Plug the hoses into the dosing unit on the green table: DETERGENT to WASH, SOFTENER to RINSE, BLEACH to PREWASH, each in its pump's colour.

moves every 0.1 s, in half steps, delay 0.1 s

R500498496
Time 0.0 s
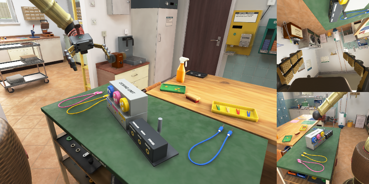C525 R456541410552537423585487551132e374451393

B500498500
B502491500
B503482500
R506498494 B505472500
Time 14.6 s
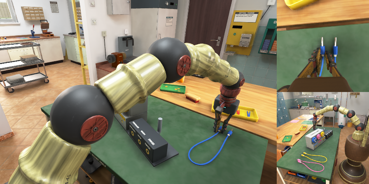C525 R603627415508599510573501432014e518523347

hold
R492470495
R483438494
R464402491502502496500
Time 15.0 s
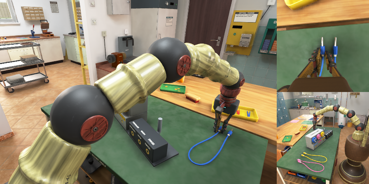C525 R603625414508599510573501432014e516519346

R443386487503502493500
R430382484507504489500
R424386482512504486500
R418396479517504481500
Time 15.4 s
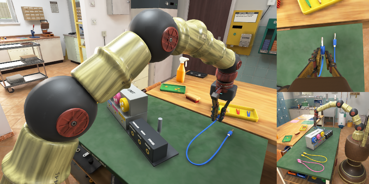C525 R592603412515598514572499430014e500500336

R416398476521502476500
R412404473526502473500
R409408473530504473500
R406414472530504473500
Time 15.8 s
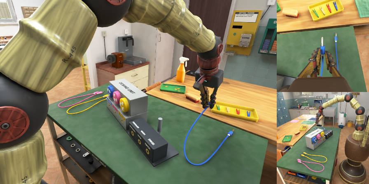C525 R575583407532590529570498429014e474484318

R401416471531502474500
R397420468530502480500
R393424466527502486500
R391432465520502498500
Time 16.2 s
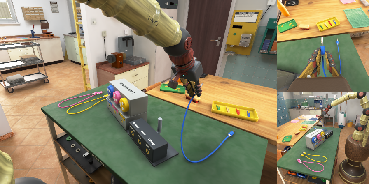C525 R555567401547575546568502427014e449478297

R389438466513500506500
R385446464507500512500
R381458461505500516500
R377474457504500519500
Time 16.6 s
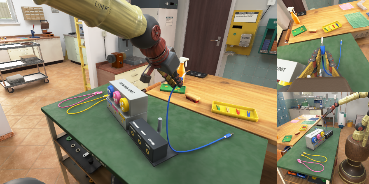C525 R532556394546571552567510427014e432479278

R374490456499500522500
R377514457490502527500
R380534460480504533500
R390562461469504537500
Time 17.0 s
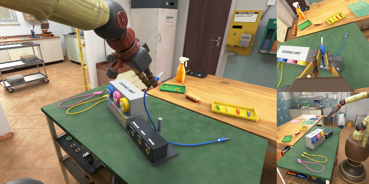C525 R504557384535580548563518425014e427483263

R401582463463504536500
R416602469461506532500
R430612472461508528500
R443618475465508523500
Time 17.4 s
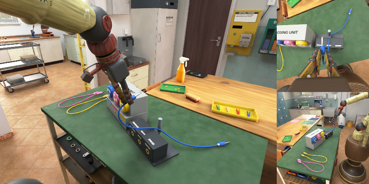C525 R488573378520594528557512419014e434480267

R453624479469508518500
R465628481478506511500
R474626483485506506500
R485610486493504504500
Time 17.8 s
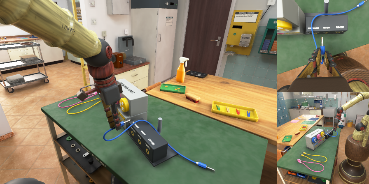C525 R479598374512599508552501415014e442479283

R492592491
R500566496501502502500
R502542496
R503518498
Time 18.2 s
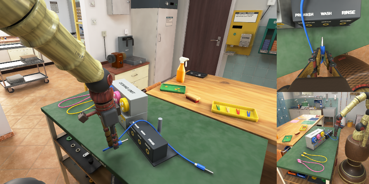C525 R478616373511599506550500413014e445481292

hold
hold
hold
hold
hold
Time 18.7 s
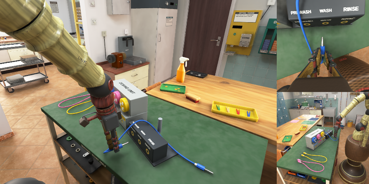C525 R478618373511599506550500413014e445481293

R502498496
hold
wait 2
R517500497
R537502499499500503500
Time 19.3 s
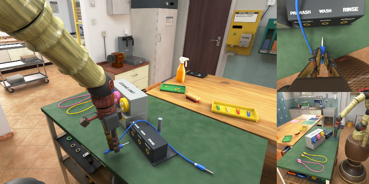C525 R479618372511599506550500413014e446481293

R548504502498500504500
R546502507498500504500
R536500509
R528498511
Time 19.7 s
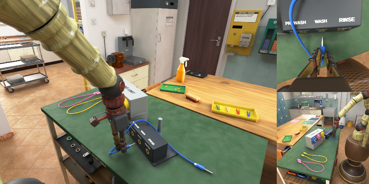C525 R487619374507600505550500413014e449481300

R521496508
R520496509
hold
hold
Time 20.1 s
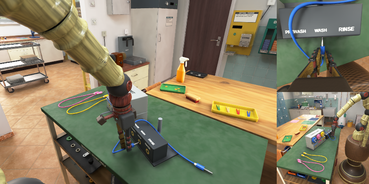C525 R491619376507600505551500414014e450481303

hold
R502498496
hold
R506498499
